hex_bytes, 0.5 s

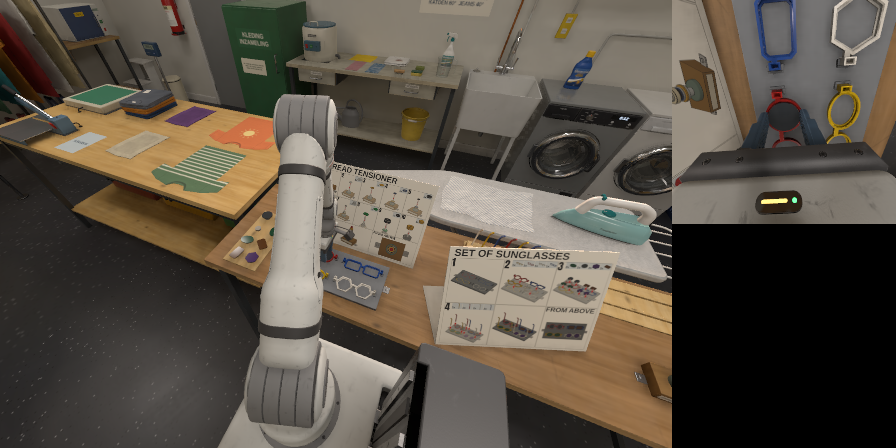R -34 754 579, 0 100 0, -38 0 -92, 43. Base. Head -69 46. Camera 1634, 0 72 69, 100 0 0

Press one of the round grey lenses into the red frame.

8028037998107FD7FC781800800800800800
